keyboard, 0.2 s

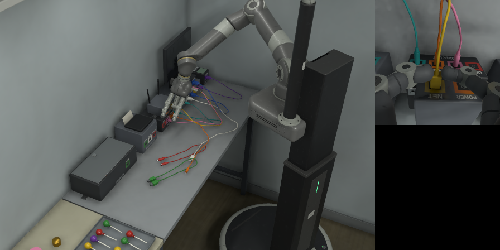R -31 1422 2066, -14 99 3, -41 -3 -91, 10, tips 0 -18 158, 30 125 157, 0 15 160, -30 125 157. Base. Camera 1523, 1 60 80, 100 -1 0

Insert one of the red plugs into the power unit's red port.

> d2 r5 s2 z2 thumb 0 -2 0 middle 0 2 0
